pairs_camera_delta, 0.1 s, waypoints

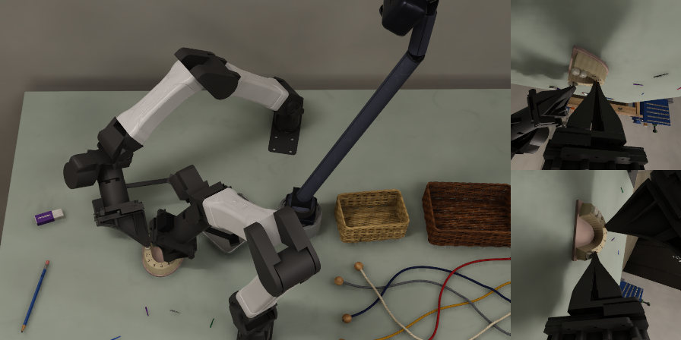R -234 154 1831, 24 97 -5, 28 -12 -95, 0. L -182 187 1806, -66 50 56, 7 78 -62, 2. Camera 2385, 5 -63 -77

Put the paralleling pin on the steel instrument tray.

R: position x=+0 y=+0 z=+0 rotation rx=+0.1 ry=+0.1 rz=-0.1 | L: position x=+1 y=-6 z=-8 rotation rx=+0.1 ry=+0.0 rz=+0.1 grip=-2
